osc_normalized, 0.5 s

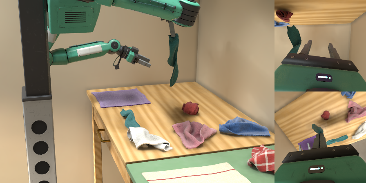R 541 89 530, 19 -5 -98, -26 -97 0, 3. L 471 274 350, 89 -12 -44, 20 97 15, 60. Base. Camera -137 -1748 846, 25 92 -30, 97 -26 0

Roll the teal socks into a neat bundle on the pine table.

[0.008, 0.003, 0.000, 0.000, 0.000, 0.000, 0.94, 0.003, 0.005, -0.003, 0.004, -0.001, 0.000, -0.10, 0.000, 0.000, 0.000]
